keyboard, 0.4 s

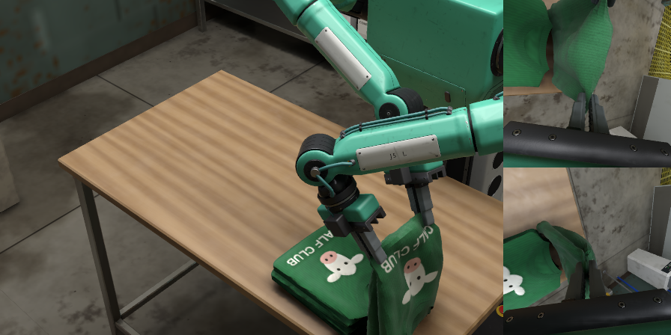R 275 951 1063, 21 84 -49, 57 -52 -64, 7. L 173 949 967, 47 85 -25, 58 -51 -64, 6. Base. Camera 1177, -3 61 79, 100 5 0

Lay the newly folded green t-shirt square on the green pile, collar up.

R> a30 f2 w31 k2 l2 x2 L> a30 f3 w33 k2 l2
